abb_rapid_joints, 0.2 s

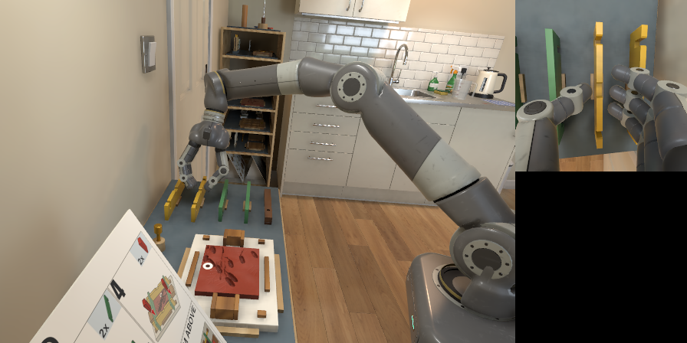R joints 26 49 13 55 -19 98 -66, 732 -131 79, 1 37 -93, 95 28 12, 24, tips 0 -25 176, 30 22 178, 0 22 178, -30 22 178. Torso joints 562. Base. Camera 327 604 488, 28 -87 -40, -94 -34 8
MoveAbsJ [25.5,49.2,13.2,55.4,-19.1,98.2,-66.2], vmax, fine, tool0;
g_MoveTo 23.9;
Set_thumb [0.0,-24.8,175.6];
Set_index [30.3,22.4,178.0];
Set_middle [0.0,22.4,178.0];
Set_ring [-30.3,22.4,178.0];
Set_torso [562.1];
Set_base [0.0,0.0,0.0];

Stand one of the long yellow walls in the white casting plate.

MoveAbsJ [25.7,49.7,13.3,57.1,-17.8,95.1,-65.5], vmax, fine, tool0;
g_MoveTo 24.2;
Set_thumb [0.0,-24.8,176.4];
Set_index [30.3,22.8,178.1];
Set_middle [0.0,22.8,178.1];
Set_ring [-30.3,22.8,178.1];
Set_base [-0.1,0.0,0.0];
